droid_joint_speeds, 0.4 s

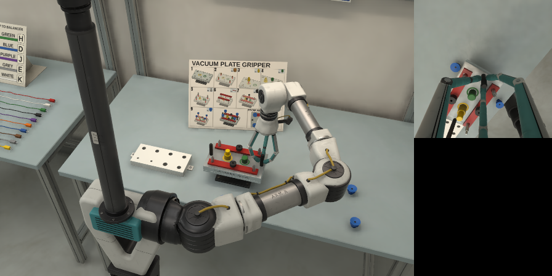R joints 98 56 -87 89 -85 98 33, 548 -276 120, -4 3 -100, -100 -2 4, 13, tips 0 -11 199, 13 8 199, -12 7 200. Torso joints 311. Base. Camera -538 -441 1246, 69 24 -68, 31 -95 -2

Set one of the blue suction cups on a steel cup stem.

[0.14, 0.01, 0.10, 0.26, 0.12, 0.19, 0.21, 0.84, 0.000, -0.025, 0.001, 0.021, 0.010, 0.000, -0.016, 0.009, -0.003, 0.000, 0.000, 0.000, 0.000]
